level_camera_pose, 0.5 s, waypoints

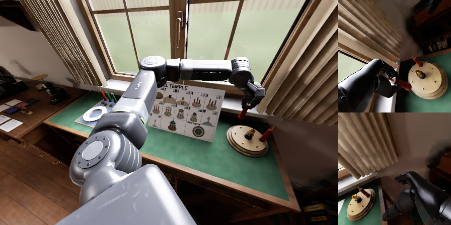R 606 390 116, -47 60 65, 83 4 56, 96, tips 15 -12 123, 21 106 124, 4 106 125, -13 107 122, -28 104 102. L 357 359 413, 8 99 11, -98 10 -16, 10, tips 15 -31 124, 24 -55 126, 6 -56 125, -10 -43 56, -22 -42 51. Base. Head 54 41. Camera 588, -3 68 73, 100 5 0
R651597279453560565583504556096t500500500i500500500m500500500r500500500l500500500 L589590353508599511402510484010t500500500i500500500m500500500r500500500l500500500 B500500500 E500500

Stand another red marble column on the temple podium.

R651598279 L603611359509599511402511483000t502483495i497510496m500508496 E499500
